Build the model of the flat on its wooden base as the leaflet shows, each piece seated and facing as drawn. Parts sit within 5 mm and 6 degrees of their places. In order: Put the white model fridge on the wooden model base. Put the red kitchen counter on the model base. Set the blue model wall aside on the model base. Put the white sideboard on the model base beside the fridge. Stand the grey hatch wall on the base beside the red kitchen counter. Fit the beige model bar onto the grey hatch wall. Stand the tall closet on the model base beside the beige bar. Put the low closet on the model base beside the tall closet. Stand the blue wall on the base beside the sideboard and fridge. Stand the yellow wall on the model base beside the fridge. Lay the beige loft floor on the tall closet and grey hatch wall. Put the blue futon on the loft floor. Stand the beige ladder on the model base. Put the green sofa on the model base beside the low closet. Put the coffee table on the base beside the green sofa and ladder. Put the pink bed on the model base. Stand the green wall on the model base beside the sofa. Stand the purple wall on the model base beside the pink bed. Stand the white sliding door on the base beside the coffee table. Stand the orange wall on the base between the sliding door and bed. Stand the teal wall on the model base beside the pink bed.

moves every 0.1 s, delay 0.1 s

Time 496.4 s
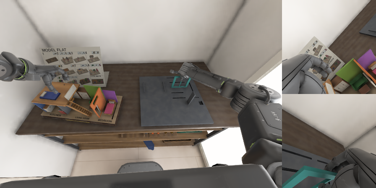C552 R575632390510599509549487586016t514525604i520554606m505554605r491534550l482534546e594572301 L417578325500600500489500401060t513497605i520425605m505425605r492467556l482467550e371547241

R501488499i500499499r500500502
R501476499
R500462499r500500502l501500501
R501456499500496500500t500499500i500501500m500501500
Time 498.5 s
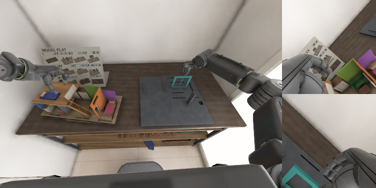C552 R576618390500600500496500600018t513524605i520554605m505555605r491534555l482533550e602564297 L417578325500600500489500401060t513497605i520425605m505425605r492467556l482467550e370547241

R501524498
R501524498
R500517498
R500510498
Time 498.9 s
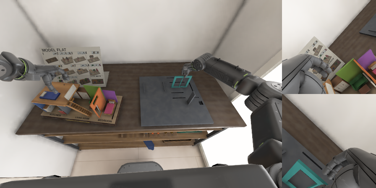C552 R576624390500600500496500600018t513524605i520554605m505555605r491534555l482533550e601566297 L417578325500600500489500401060t513497605i520425605m505425605r492467556l482467550e370547241

hold
Rt500504500i500498500m500497500
Rt500506500i500496500m500495500
Rt500506500i500496500m500495500
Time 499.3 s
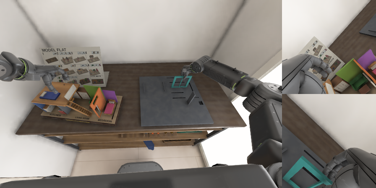C552 R576627390500600500496500600017t513525605i520554605m505554605r491534555l482533550e601567297 L417578325500600500489500401060t513497605i520425605m505425605r492467556l482467550e370547241

Rt500506500i500495500m500495500
Rt500506500i500495500m500495500
Rt500506500i500495500m500495500
Rt500501499i500495500m500500499
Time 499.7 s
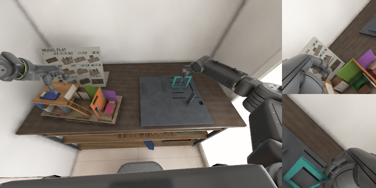C552 R576627390500600500496500600004t513532605i520548606m505548606r491534555l482533550e601567297 L417578325500600500489500401060t513497605i520425605m505425605r492467556l482467550e370547241

Rt501509497i499497499m500497498
Rt501516493i498495497m499494496r500500498l500500498
Rt502521491i498493496m499491496
Rt502519492i498492496r500500497
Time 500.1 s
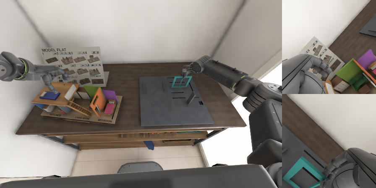C552 R576627390500600500496500600002t513533605i520547606m505547605r491534555l482533550e601567297 L417578325500600500489500401060t513497605i520425605m505425605r492467556l482467550e370547241

Ri498491497l501500498
Rr500500498
Rr500500498l501500498
hold
Ri499491496r500500498l500500498
hold
R500498499r500501498l500500498
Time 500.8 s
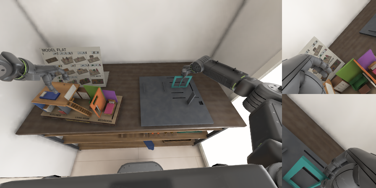C552 R576627390500600500496500600001t513534604i520547605m505547605r492533550l482533545e601567297 L417578325500600500489500401060t513497605i520425605m505425605r492467556l482467550e370547241

R500490499
R499480498
R493468495500498500500
R484461491500495500500r500501499l500501500e507483498
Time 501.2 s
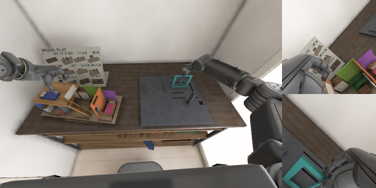C552 R576624390500600500496500600001t513534604i520547605m505547605r492534548l482533544e601567297 L417578325500600500489500401060t513497605i520425605m505425605r492467556l482467550e370547241

R468466483500489501500e507484498
R453475475500483501500
R442486469500479501500
R436493466500477500500
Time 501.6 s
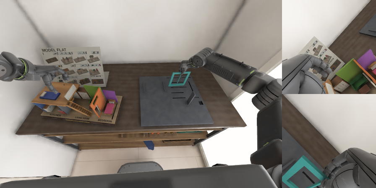C552 R566614385500600501484499599001t513534604i520547605m505547605r492535548l482534544e604562296 L417578325500600500489500401060t513497605i520425605m505425605r492467556l482467550e370547241

R434497466501477501500r500501499l500501499
R433498465500477501500
R433499465500476501500
R432499464500476501500e487502511
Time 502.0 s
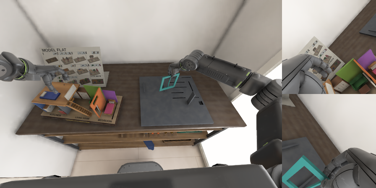C552 R546613375499600501461498592001t513534604i520547605m505547605r492536547l482535543e604563296 L417578325500600500489500401060t513497605i520425605m505425605r492467556l482467550e370547241

R432499464500476501500
R433499465500476501500
R433499465500476501500
R433498465501477501500
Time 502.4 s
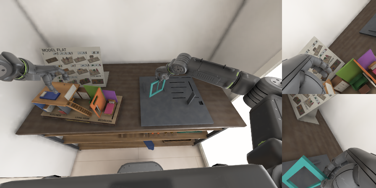C552 R525612365499600502439498579001t513534604i520547605m505547605r492536547l482535543e600563299 L417578325500600500489500401060t513497605i520425605m505425605r492467556l482467550e371547241

R433498465501477501500
R434498465501477501500e468503519
R434498465500476501500e464502520
R434498465500476501500e460502520
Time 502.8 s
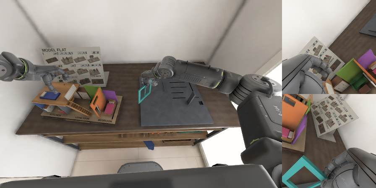C552 R504612355498600502422497562001t513534604i520547605m505547605r492536547l482535543e591565304 L417578325500600500489500401060t513497605i520425605m505425605r492467556l482467550e371547241

R434498466500477501500e457503519
R434498466500477502500e455504517
R434498465500477502500e453504515
R435499466500477502500e450505513
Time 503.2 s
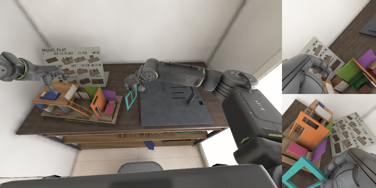C552 R483612344497600501409497541001t513534604i520547605m505547605r492536547l482535543e579566310 L417578325500600500489500401060t513497605i520425605m505425605r492467556l482467550e371547241

R438500467501478501500e447505511
R443504469501480501500e450507507
R457513476501484501500e460510503
R472520484e472512500
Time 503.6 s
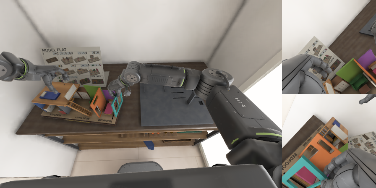C552 R464613335496600501402496518001t513534604i520547605m505547605r492536547l482535543e563567314 L417578325500600500489500401060t513497605i520425605m505425605r492467556l482467550e371547241

R486518491500495501500
hold
hold
hold
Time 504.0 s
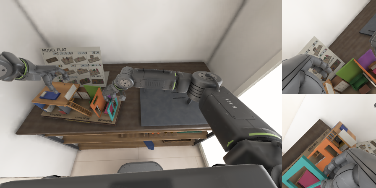C552 R459618332495600500401495512001t513534604i520547605m505547605r492536547l482535543e557570314 L417578325500600500489500401060t513497605i520425605m505425605r492467556l482467550e371547241

R501500499
R501500499
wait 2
R502499499
hold
R502499499
hold
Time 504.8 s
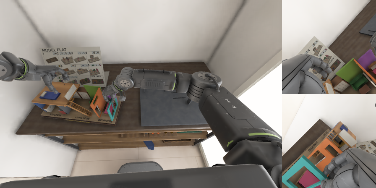C552 R459618332495600500401495512001t513534604i520547605m505547605r492536547l482535543e557570314 L417578325500600500489500401060t513497605i520425605m505425605r492467556l482467550e371547241

hold
R497502505502499499500
R493504509504499498500
R493503509
R495501505503500499500
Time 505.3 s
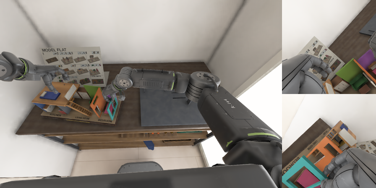C552 R458619334496600502401496511001t513534604i520547605m505547605r492536547l482535543e555570314 L417578325500600500489500401060t513497605i520425605m505425605r492467556l482467550e371547241

R499500502
hold
hold
Rt502517493i498491496
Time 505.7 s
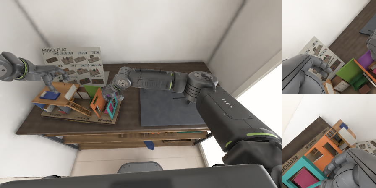C552 R457619335497600504401496511001t513534604i520547605m505547605r492536547l482535543e554570314 L417578325500600500489500401060t513497605i520425605m505425605r492467556l482467550e371547241

hold
R501499500
R501499500
R501500500
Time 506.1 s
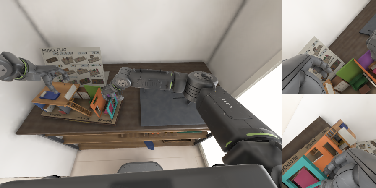C552 R457619335497600504401496511001t513534604i520547605m505547605r492536547l482535543e554570314 L417578325500600500489500401060t513497605i520425605m505425605r492467556l482467550e371547241

R501502499
R501502499
hold
hold
